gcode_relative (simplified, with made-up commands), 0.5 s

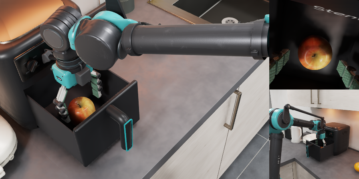R 770 134 89, 0 0 -100, 1 -100 0, 98. Camera 222 472 819, 48 -47 -74, -73 -68 -5

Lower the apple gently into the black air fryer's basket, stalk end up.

G91 G1 X-50.7 Y-0.5 Z97.3
